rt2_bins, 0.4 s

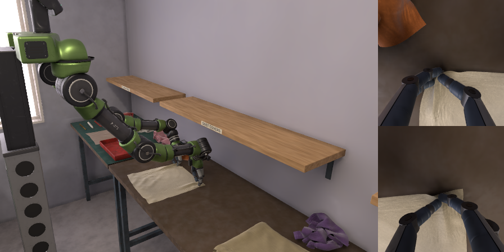R 674 -137 798, 7 -1 -100, -5 -100 0, 10, tips 0 -7 146, 12 3 147, -12 37 146. L 689 91 796, 7 0 -100, -5 -100 0, 0, tips 0 2 144, 12 -6 147, -12 -19 144. Base. Camera -158 -1298 1607, 52 78 -33, 83 -56 0

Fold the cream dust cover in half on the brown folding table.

0 116 129 145 126 97 128 255 128 145 117 128 113 121 128 113 125 116 128 146 126 97 128 255 128 127 128 128 130 127 128 128 128 128 128 128
